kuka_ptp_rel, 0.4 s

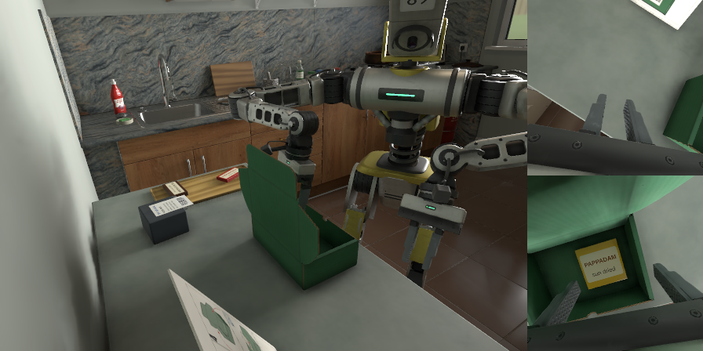R joints 82 49 -87 121 73 -94 102, 398 -194 124, 15 -13 -98, -51 -86 4, 110. L joints 93 45 -108 120 50 -66 80, 476 142 111, 54 -6 -84, -12 -99 0, 27. Torso joints 386. Base. Camera 1051 189 549, -74 -52 -42, -55 83 -6

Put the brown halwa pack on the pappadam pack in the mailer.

R: PTP_REL {A1 2.31, A2 13.34, A3 3.99, A4 7.45, A5 14.91, A6 -9.45, A7 5.95}
R: GRIP(103.5)
L: PTP_REL {A1 -0.09, A2 0.00, A3 -0.04, A4 -0.04, A5 -0.11, A6 0.06, A7 0.03}
